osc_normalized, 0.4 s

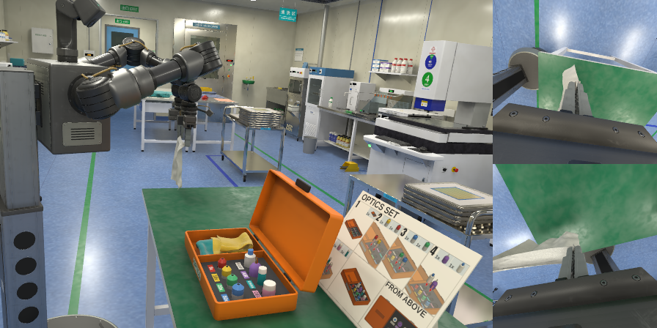R 502 -23 265, 0 0 -100, -36 -93 0, 2. L 574 172 256, 0 -1 -100, 93 -37 0, 3. Base. Camera -307 -1439 607, 60 76 -25, 79 -60 9

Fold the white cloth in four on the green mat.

[0.214, -0.019, -0.100, -0.003, -0.005, 0.029, 1.00, 0.169, -0.010, -0.091, 0.003, 0.003, 0.034, 0.91, 0.000, 0.000, 0.000]
